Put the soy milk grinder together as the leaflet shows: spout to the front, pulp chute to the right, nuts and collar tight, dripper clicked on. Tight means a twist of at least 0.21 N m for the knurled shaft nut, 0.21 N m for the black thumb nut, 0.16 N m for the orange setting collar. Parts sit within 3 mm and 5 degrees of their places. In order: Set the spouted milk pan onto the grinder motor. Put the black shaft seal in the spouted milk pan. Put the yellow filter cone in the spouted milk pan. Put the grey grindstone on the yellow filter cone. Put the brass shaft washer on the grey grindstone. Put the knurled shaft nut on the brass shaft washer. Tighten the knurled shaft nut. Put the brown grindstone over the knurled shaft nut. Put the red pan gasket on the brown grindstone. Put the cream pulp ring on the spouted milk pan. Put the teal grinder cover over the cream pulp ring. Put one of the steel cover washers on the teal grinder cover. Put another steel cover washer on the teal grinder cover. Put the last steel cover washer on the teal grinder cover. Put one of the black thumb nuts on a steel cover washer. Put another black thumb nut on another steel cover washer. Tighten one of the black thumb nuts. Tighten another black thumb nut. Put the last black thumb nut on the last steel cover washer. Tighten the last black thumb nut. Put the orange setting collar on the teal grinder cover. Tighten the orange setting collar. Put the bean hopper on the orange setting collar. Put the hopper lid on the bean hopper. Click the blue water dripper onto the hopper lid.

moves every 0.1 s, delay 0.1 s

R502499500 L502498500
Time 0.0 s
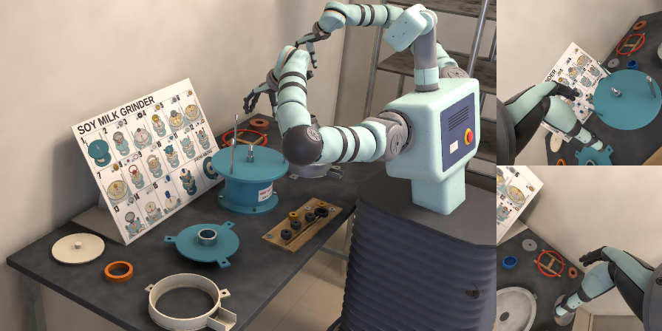C527 R554647734500600500425500566081t513490603i518589604m503590605e641611747 L517654630500600500575500434081t513510603i518411604m503410605e536636544

B500501504
B500504514
B500508527
B499512540
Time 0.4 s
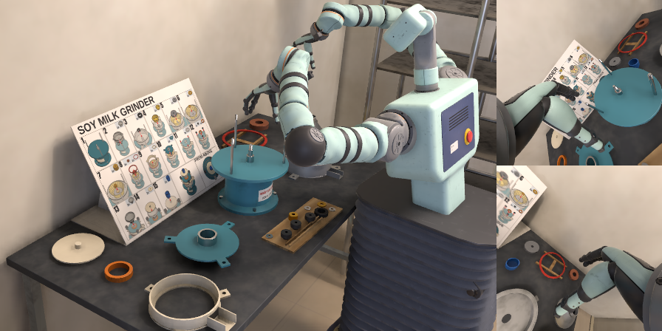C527 R549648729500600499422501562081t513490603i518589604m503590605e635611746 L516653624500600500578500438081t513510603i518411604m503410605e538636538

B499516551
L500499496 B499519561
B498521568
R501498499 B498521571
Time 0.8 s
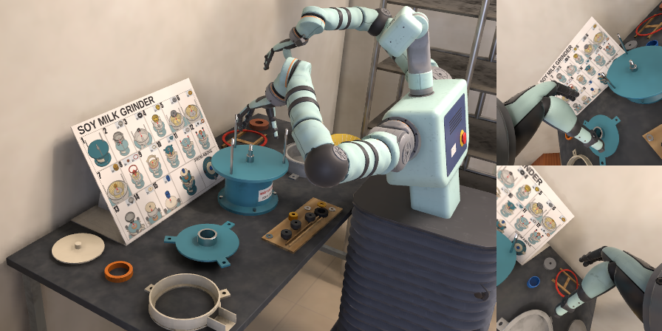C527 R526648702501600500412501547081t513490603i518589604m503590605e608611735 L513654593500600500588500453081t513510603i518411604m503410605e551636513

B498522572
B498522572
B498520568
B499518561
